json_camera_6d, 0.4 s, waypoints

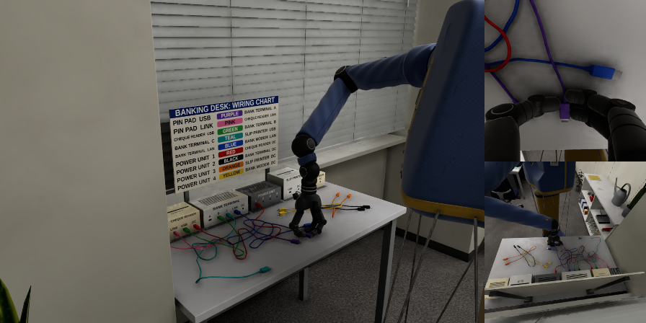R 254 291 1500, 0 98 22, 87 -11 48, 10, tips 0 -19 158, 15 9 159, -15 18 159. Camera 721, -2 -96 -29
{"arm": {"position": [0.254, 0.291, 1.500], "rotation": [-0.487, -0.195, 0.851, 0.873, -0.105, 0.476], "gripper": 0.010, "thumb": [0.000, -0.019, 0.158], "index": [0.015, 0.009, 0.159], "middle": [-0.015, 0.018, 0.159]}}

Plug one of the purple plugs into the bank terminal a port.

{"arm": {"position": [0.254, 0.292, 1.499], "rotation": [-0.485, -0.194, 0.852, 0.874, -0.103, 0.474], "gripper": 0.000, "thumb": [0.000, -0.004, 0.150], "index": [0.015, -0.002, 0.153], "middle": [-0.015, 0.006, 0.154]}}
